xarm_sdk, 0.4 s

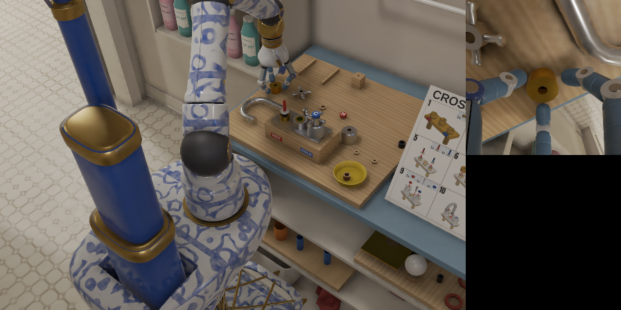R 534 186 787, 1 0 -100, -41 91 -1, 44, tips 0 -29 146, 26 15 147, -27 15 146. Base. Camera -485 -652 1799, 49 52 -70, 65 -76 -10
arm.set_servo_cartesian([534.3, 185.6, 786.6, -179.7, 0.3, -155.8])
arm.set_gripper_position(265)
arm.move_thumb(0.0, -29.0, 146.4)
arm.move_index(26.2, 15.3, 146.5)
arm.move_middle(-27.1, 15.5, 146.1)
base.move(0.0, 0.0, 0.0)

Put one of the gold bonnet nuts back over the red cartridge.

arm.set_servo_cartesian([534.4, 185.5, 785.2, -179.6, 0.4, -155.8])
arm.set_gripper_position(192)
arm.move_thumb(0.0, -22.2, 146.4)
arm.move_index(19.9, 11.0, 146.5)
arm.move_middle(-22.6, 12.5, 146.1)
